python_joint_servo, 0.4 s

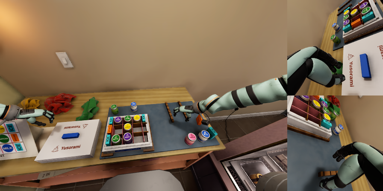R joints 108 78 -143 117 34 1 55, 408 -272 146, 2 1 -100, 64 77 2, 57, tips 13 4 105, 18 74 105, 4 74 106. L joints 77 101 -101 93 161 -53 -64, 411 455 204, 0 0 -100, -58 81 0, 15, tips 13 -25 104, 18 -53 106, 3 -54 105. Torso joints 331. Base. Camera 100 -8 646, 72 -8 -69, -10 -99 1
right.servo_j([1.877, 1.355, -2.496, 2.043, 0.596, 0.024, 0.956])
right.gripper.move(0.057)
right.move_thumb(0.013, 0.004, 0.105)
right.move_index(0.018, 0.074, 0.105)
right.move_middle(0.004, 0.074, 0.106)
left.servo_j([1.345, 1.755, -1.763, 1.624, 2.819, -0.919, -1.117])
left.gripper.move(0.015)
left.move_thumb(0.013, -0.025, 0.104)
left.move_index(0.018, -0.053, 0.106)
left.move_middle(0.003, -0.054, 0.105)
torso.move(0.331)
base.move(0.000, 0.000, 0.000)

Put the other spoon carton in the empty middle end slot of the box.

right.servo_j([1.894, 1.371, -2.555, 1.932, 0.064, 0.231, 1.296])
right.move_thumb(0.012, 0.004, 0.105)
left.servo_j([1.344, 1.754, -1.764, 1.624, 2.819, -0.917, -1.119])
left.move_index(0.018, -0.054, 0.106)
left.move_middle(0.002, -0.054, 0.105)
